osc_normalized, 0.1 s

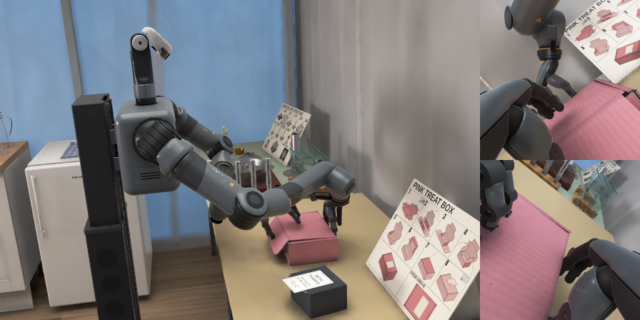R 611 -39 843, 1 0 -100, 14 99 0, 60, tips 16 8 123, 27 85 125, 6 85 125, -16 85 121. L 452 -39 867, 53 -5 -85, -84 9 -53, 82, tips 17 5 123, 28 -94 125, 6 -94 125, -17 -95 121. Base. Camera 122 -1598 1562, 12 95 -28, 99 -14 -6

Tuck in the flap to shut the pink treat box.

[0.000, 0.000, 0.000, 0.000, 0.000, 0.000, -0.26, 0.000, 0.000, 0.000, 0.000, 0.000, 0.000, 0.000, 0.000, 0.000, 0.000, 0.000, 0.000, 0.017, 0.003, 0.026, 0.008, 0.061, 0.007, -0.67, 0.000, 0.000, 0.000, 0.000, 0.000, 0.000, 0.000, 0.000, 0.000, 0.000, 0.000, 0.000, 0.000, 0.000, 0.000]
